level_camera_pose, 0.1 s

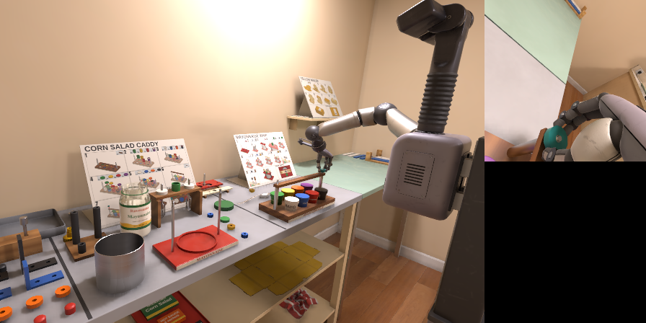R 407 314 1271, 0 100 -1, 90 0 44, 23, tips 12 20 104, 20 55 105, 5 56 105, -9 36 47. Base. Camera 1317, 1 23 97, 100 -6 0
R602579568500600499590500544023t500500500i500500500m500500500r500500500 B500500500

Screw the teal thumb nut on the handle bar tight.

R602579568500600499584500555026t500498500i500502500m500502500r500499501
